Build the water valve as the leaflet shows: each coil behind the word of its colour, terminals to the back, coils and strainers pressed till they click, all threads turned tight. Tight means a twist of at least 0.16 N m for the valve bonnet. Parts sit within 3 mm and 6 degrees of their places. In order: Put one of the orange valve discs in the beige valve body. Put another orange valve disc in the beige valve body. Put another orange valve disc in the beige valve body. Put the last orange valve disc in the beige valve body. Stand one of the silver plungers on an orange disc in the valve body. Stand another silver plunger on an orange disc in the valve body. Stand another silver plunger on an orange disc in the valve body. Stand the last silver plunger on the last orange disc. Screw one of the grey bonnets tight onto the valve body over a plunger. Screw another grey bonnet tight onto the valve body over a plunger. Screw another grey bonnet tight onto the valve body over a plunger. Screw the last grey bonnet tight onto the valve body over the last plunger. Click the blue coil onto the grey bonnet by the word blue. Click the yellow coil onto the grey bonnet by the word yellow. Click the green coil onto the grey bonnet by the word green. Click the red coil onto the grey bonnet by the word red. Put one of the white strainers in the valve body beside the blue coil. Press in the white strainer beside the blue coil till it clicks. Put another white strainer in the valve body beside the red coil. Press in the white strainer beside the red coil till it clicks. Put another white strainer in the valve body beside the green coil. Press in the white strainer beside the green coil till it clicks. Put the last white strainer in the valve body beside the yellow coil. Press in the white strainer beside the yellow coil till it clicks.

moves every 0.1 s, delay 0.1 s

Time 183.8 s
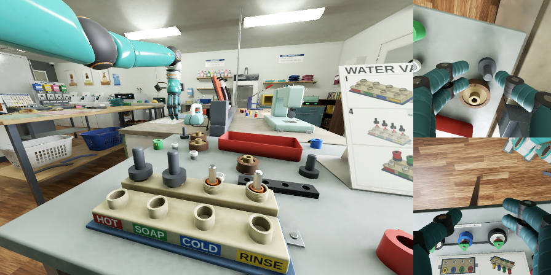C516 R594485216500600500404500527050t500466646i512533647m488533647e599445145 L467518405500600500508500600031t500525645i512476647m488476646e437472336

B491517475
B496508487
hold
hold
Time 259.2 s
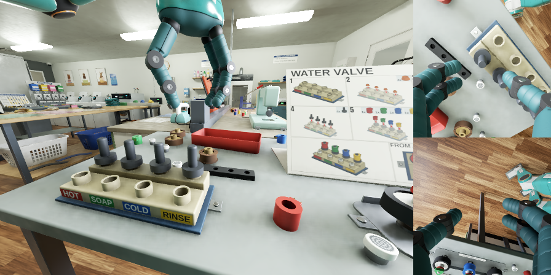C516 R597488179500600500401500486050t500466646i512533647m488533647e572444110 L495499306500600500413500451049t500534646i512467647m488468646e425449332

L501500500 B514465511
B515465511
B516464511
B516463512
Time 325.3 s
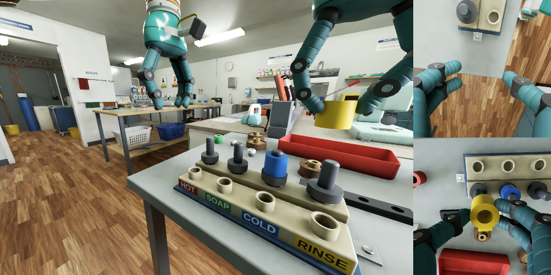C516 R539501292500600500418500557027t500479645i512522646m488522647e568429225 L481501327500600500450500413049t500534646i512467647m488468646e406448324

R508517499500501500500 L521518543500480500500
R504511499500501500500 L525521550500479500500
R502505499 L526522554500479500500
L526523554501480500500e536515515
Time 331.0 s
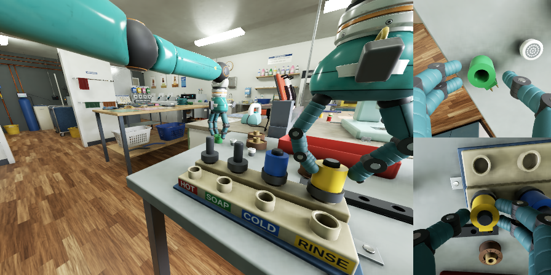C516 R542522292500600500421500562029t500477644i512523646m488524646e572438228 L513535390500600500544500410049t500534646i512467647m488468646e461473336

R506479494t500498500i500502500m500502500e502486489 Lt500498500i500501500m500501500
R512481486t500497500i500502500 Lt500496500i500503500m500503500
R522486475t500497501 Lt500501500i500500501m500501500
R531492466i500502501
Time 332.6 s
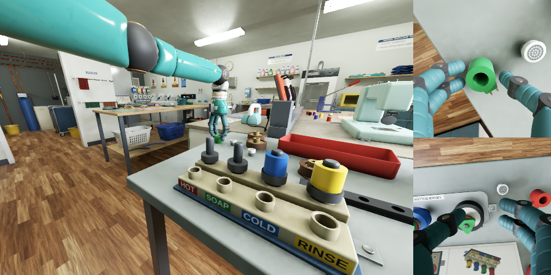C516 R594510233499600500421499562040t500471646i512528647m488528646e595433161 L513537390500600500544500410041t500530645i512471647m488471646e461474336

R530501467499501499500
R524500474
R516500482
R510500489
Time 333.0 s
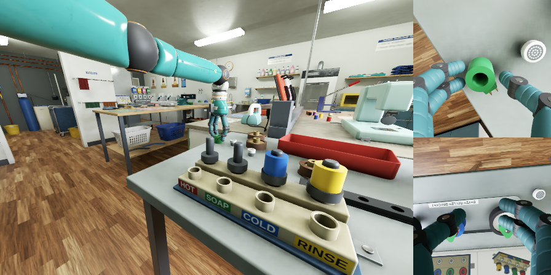C516 R606510220500600500422500562040t500471646i512528647m488528646e594438146 L513537390500600500544500410041t500530645i512471647m488471646e461474336

R505500495
hold
hold
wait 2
Lt500496500i500504500m500504500
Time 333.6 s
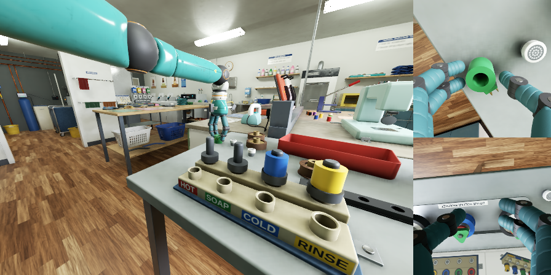C516 R610510215500600500422500562040t500471646i512528647m488528646e594439144 L513537390500600500544500410041t500530645i512471647m488471646e461474336

Li500505500m500505500
Lt500495500i500505500
Lt500496500i500505500m500505500
Lt500496500i500505500m500504500
Lt500496500i500505500m500505500
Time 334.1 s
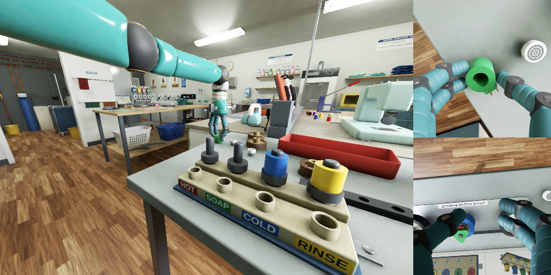C516 R610510215500600500422500562040t500471646i512528647m488528646e594439144 L513537390500600500544500410031t500525645i512476647m488476646e461474336

Lt500501500i500502500m500499500
Lt500497499i500502499m500502499
Lt500493498i500504499m500504499
Lt500492497i500505498m500505498
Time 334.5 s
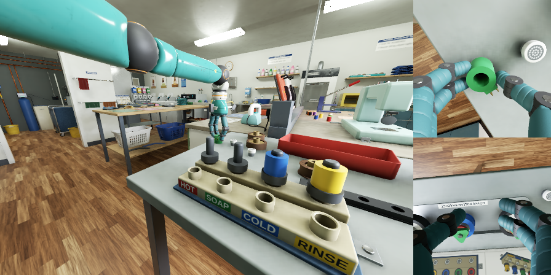C516 R610510215500600500422500562040t500471646i512528647m488528646e594439144 L513537390500600500544500410029t500524645i512479647m488478647e461474336

L500499500t500494498i500504499m500504499
L500495501i500505499m500505499
L500489501500498500500
L500481500500490500500
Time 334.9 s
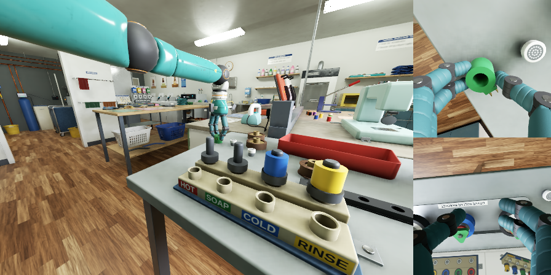C516 R610510215500600500422500562040t500471646i512528647m488528646e594439144 L513537390500600500544500410027t500522645i512479647m488478646e461474336

L500472499500479500500
L500461499500469500500t500494498i500505498
L500453496500462500500t500493498i500506498m500506498
L501451486499458500500t500492498m500507498
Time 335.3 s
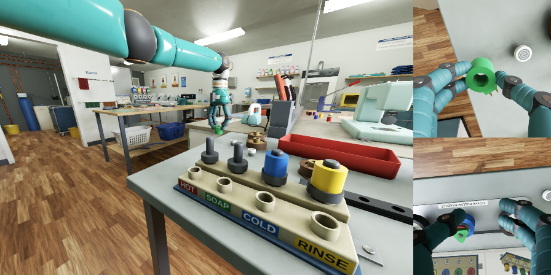C516 R610510215500600500422500562040t500471646i512528647m488528646e594439144 L513525390500600500568500426026t500522645i512479647m488478646e461468336

L501455474499458500500i500506498
L501469463499461500500
L501483455499462500500
L502493450499462500500
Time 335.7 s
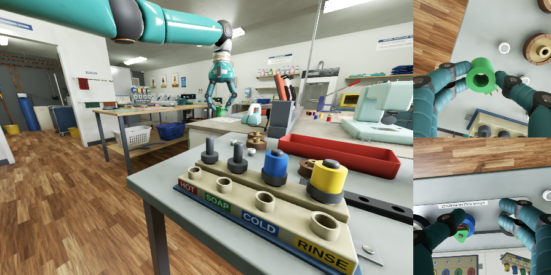C516 R610510215500600500422500562040t500471646i512528647m488528646e594439144 L513506379500600500598500478026t500522645i512480646m488479646e452459336

L502497446499460500500e477491499
L502500444498459500500e482491498
L502501442498458500500e486492498
L503501442498458500500
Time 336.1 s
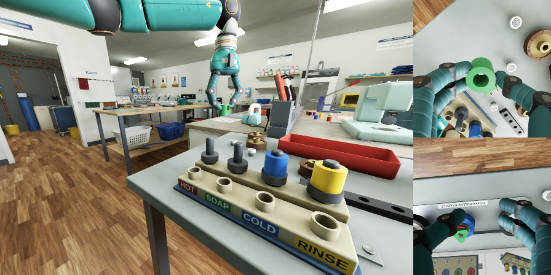C516 R610510215500600500422500562040t500471646i512528647m488528646e594439144 L514504357500600501593499536026t500522645i512480646m488479646e442455336

L503501442498458500500
L503500443498457500500
L502500445499457501500
L502502452498458501500
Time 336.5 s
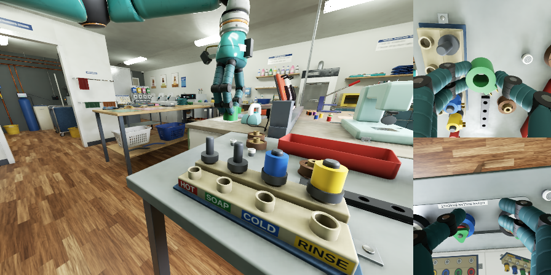C516 R610510215500600500422500562040t500471646i512528647m488528646e594439144 L514505332500600501554499584026t500522645i512480646m488479646e439452335

L502504462498458500500
L501506474499462500500e506494498
L501507484499468500500
R500500500 L500505492499479500500
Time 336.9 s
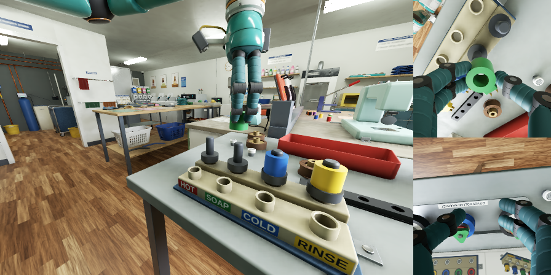C516 R610510215500600500422500562040t500471646i512528647m488528646e594439144 L514506315500600501497499600026t500522645i512480646m488479646e442450334

L500504497
hold
hold
L500500501500500500500
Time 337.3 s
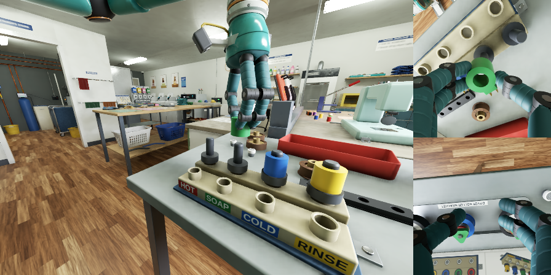C516 R610511215500600500422500562040t500471646i512528647m488528646e594439144 L515508313500600500478500598026t500522645i512480646m488479646e443450334

L499503502500499500500t500485495i500511497m500512497
L499507504t500476490i500518493m500519493
L500508503t500474488i500520492m500521492
L501506502t500474488i500521492m500522492
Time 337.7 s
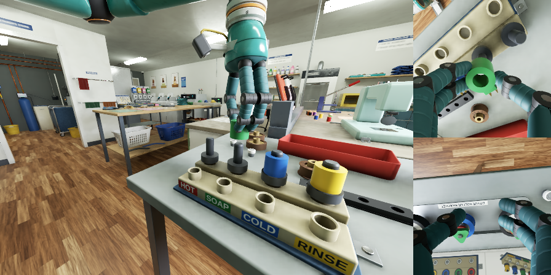C516 R610511215500600500422500562040t500471646i512528647m488528646e594439144 L514510314500600500478500597024t500521645i512480646m488479646e442451334

L500505500
L500506500
L500506500
L500505500
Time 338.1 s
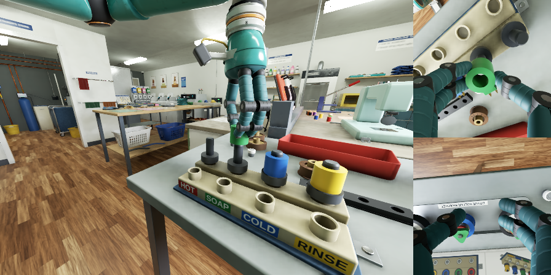C516 R610511215500600500422500562040t500471646i512528647m488528646e594439144 L515513314500600500478500597023t500521645i512481646m488479646e442452335

L500505500
L500507500
L500509500
L500510500
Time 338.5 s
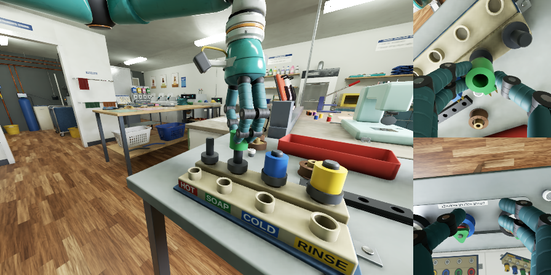C516 R610511215500600500422500562040t500471646i512528647m488528646e594439144 L515515314500600500478500597023t500521645i512481646m488479646e443453335

L500510500
L500509500
L500507500
L500507500
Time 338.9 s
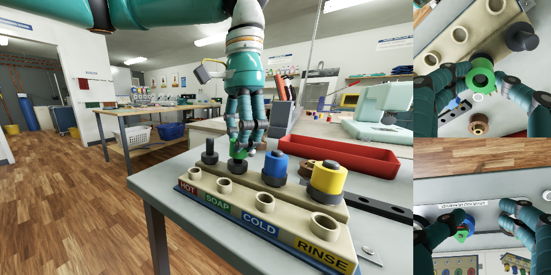C516 R610511215500600500422500562040t500471646i512528647m488528646e594439144 L515520314500600500478500598023t500521645i512481646m488479646e443455336

L500506500
L500504500
L500504500
L500505500
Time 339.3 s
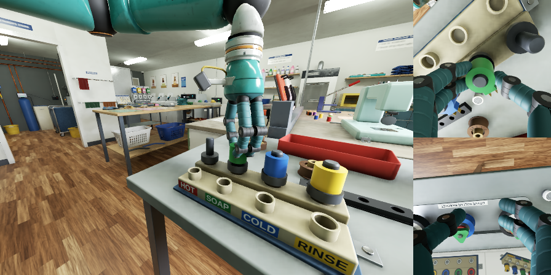C516 R610511215500600500422500562040t500471646i512528647m488528646e594439144 L515522314500600500478500597023t500521645i512481646m488479646e443456336

L500506500
L500508500
L500511500
L500513501
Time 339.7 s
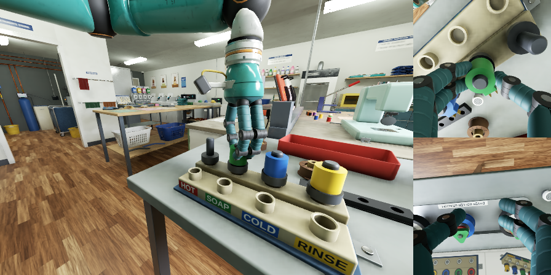C516 R610511215500600500422500562040t500471646i512528647m488528646e594439144 L515523314501600500478500598023t500520644i512481646m488479646e443457336

L500514501
R501500501 L500515501
L500515501
hold
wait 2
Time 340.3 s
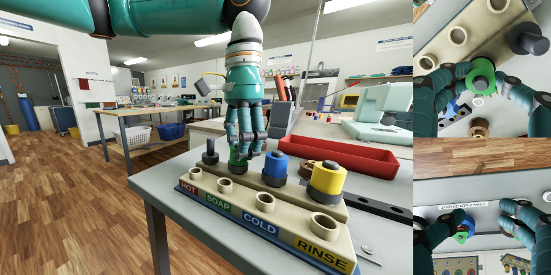C516 R610511215500600500422500562040t500471646i512528647m488528646e594439145 L515524314501600500478500598023t500521644i512481645m488480646e443457336

L500507501
L500501501t500480492i500515495m500516495
L500500501t500493498i500505499m500506499
Lt500501500i500499500m500499500
Lt500502500i500499500m500499500
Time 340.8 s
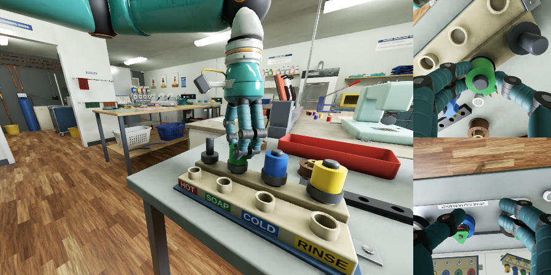C516 R610511215500600500422500562040t500471646i512528647m488528646e594439144 L515523314500600500478500597024t500521644i512480646m488479646e443457336

L500501501t500503500i500498500m500498500
Lt500504500i500497500m500497500
Lt500505500i500493500m500495500
Li500493500m500495500
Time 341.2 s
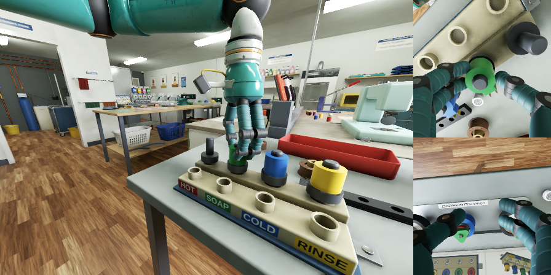C516 R610510215500600500422500562040t500471646i512528647m488528646e594439144 L515523314500600500478500598031t500525645i512477646m488476646e443457336

Lt500503501i500495500m500497500
Li500498500
L500500500t500505500i500496500m500495500
L500497500t500505500i500496500
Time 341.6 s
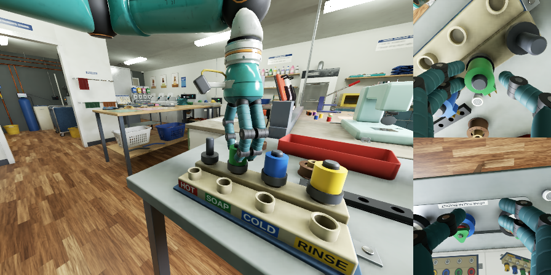C516 R610510215500600500422500562040t500471646i512528647m488528646e594439144 L515523314500600500478500597041t500529645i512471646m488472646e443457336

L500492500
L500486500
L502482499500501500500
L510483492500512500500
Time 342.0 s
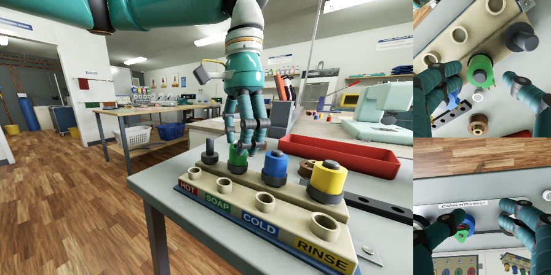C516 R610510215500600500422500562040t500471646i512528647m488528646e594439144 L514519314500600500478500597049t500534645i512468646m488467646e443455336

L519488483500524500500e525494498
L531493473500536500500
L539497465500544500500
L544499460500548500500
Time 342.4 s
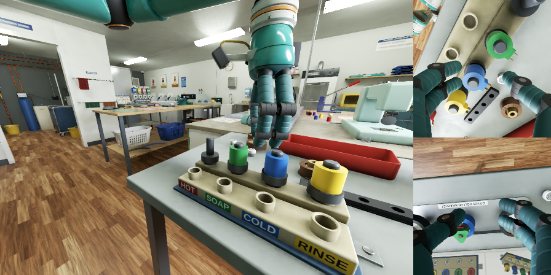C516 R610510215500600500422500562040t500471646i512528647m488528646e594439144 L525513305500600500519500598049t500534645i512468646m488467646e452453335

L547500459500548499500
L547500458500548499500
L547501458500548499500
L548500458500548499500
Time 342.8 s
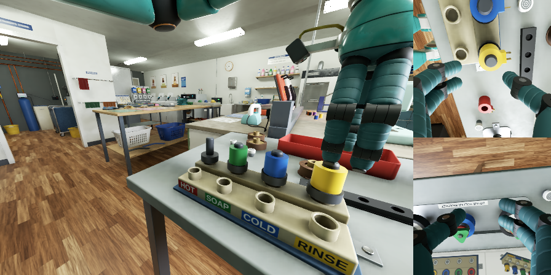C516 R610510215500600500422500562040t500471646i512528647m488528646e594439144 L545513287499600500580501561049t500534645i512468646m488467646e478456328

L547502458500548499500
L545508460500548498500
L539516465500548498500
L528524475500549498500
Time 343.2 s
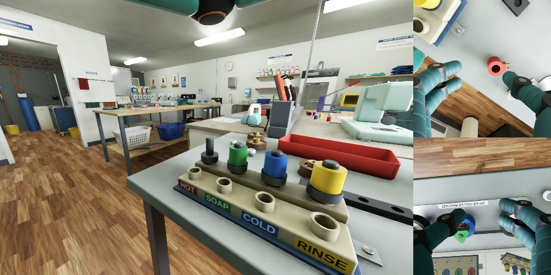C516 R610510215500600500422500562040t500471646i512528647m488528646e594439144 L564515269499600500600501493049t500534645i512468646m488467646e500459313

L517528486500547498500
L507524494500539499500
L502516498500531499500
L500508500500518499500
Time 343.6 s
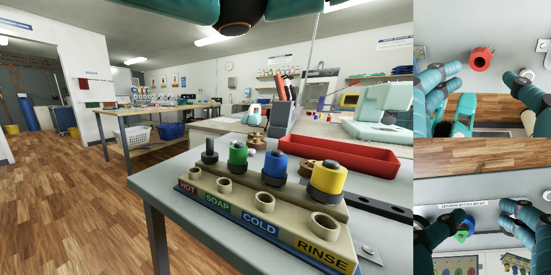C516 R610510215500600500422500562040t500471646i512528647m488528646e594439144 L571526263500600500576501435049t500534645i512468646m488467646e508466305

L500503500
hold
hold
L499506501
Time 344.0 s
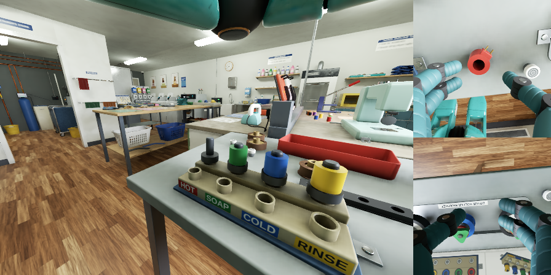C516 R610510215500600500422500562040t500471646i512528647m488528646e594439144 L571527263500600500569500427049t500534645i512468646m488467646e508468305

L499511501
L499516501
L499518501
L499517501
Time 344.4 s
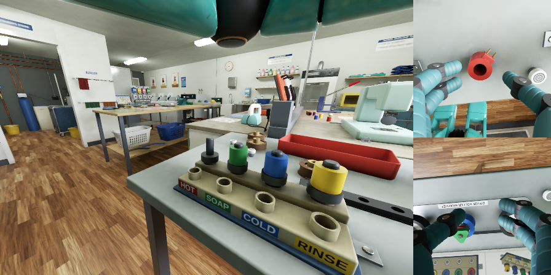C516 R610511215500600500422500562040t500471646i512528647m488528646e594439144 L571532264500600500569500428049t500534645i512468646m488467646e508470306

L500514500t500496500i500504500m500504500
L500510500i500502500m500503500
L500506500t500488497i500509498m500510498
Lt500497500i500502500m500502500
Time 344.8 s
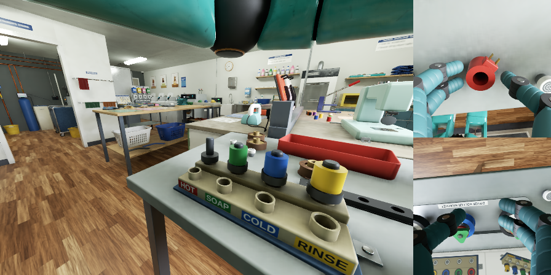C516 R610511215500600500422500562040t500471646i512528647m488528646e594439144 L570538264500600500569500427044t500531645i512470646m488470646e508473306

L500501500t500488497i500510498m500510498
Lt500504501i500498501m500498501
hold
Lt500504502i500497501m500502501
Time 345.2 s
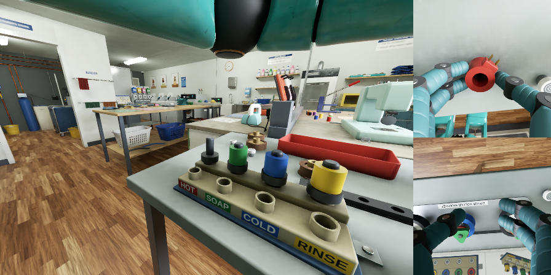C516 R610511215500600500422500562040t500471646i512528647m488528646e594439144 L570538264500600500569500428032t500525644i512475645m488475646e508474306

Lt500502501i500499501
Li500499500
Lt500501500i500499500m500505500
Lm500505500
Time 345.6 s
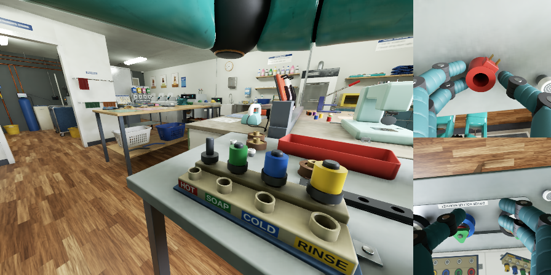C516 R610511215500600500422500562040t500471646i512528647m488528646e594439144 L570538264500600500569500428036t500528645i512472646m488478646e508474306

Lm500505500
Lm500505500
Lm500505500
Lm500505500
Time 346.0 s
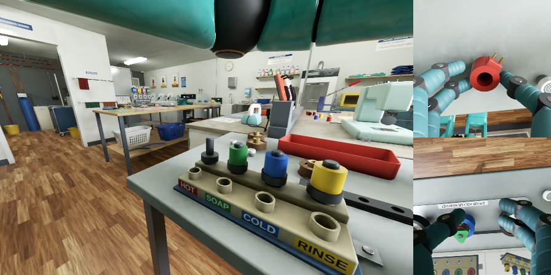C516 R610511215500600500422500562040t500471646i512528647m488528646e594439144 L570538264500600500569500428034t500529645i512472646m488483647e508474306

Lm500505500
Lt500497500i500501500m500502499
Lt500494499i500503500m500502499
L500499500t500495499m500501499
L500495500i500503500m500503499
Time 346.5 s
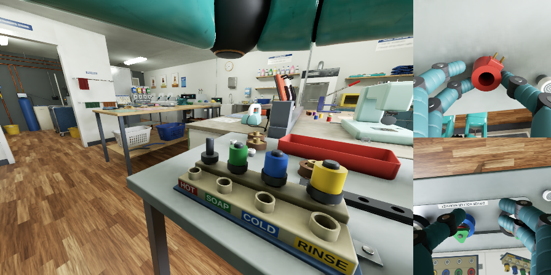C516 R610511215500600500422500562040t500471646i512528647m488528646e594439144 L570538264500600500569500428032t500528645i512473646m488485647e508474306

L500489500t500496499m500505498
L500480500500498500500m500506498
L500471500500495500500i500502500
L500461501500492500500t500498500m500502500
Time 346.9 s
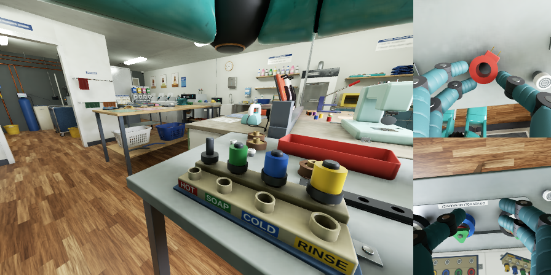C516 R610511215500600500422500562040t500471646i512528647m488528646e594439144 L570533264500600500570500428026t500524645i512475646m488488646e508471306

L498453502500491500500t500497500i500502500m500502500
L490453508500491500500t500497501i500504500m500502501
L489471509500494501500m500502501
L495491505t500497501i500504500m500503501
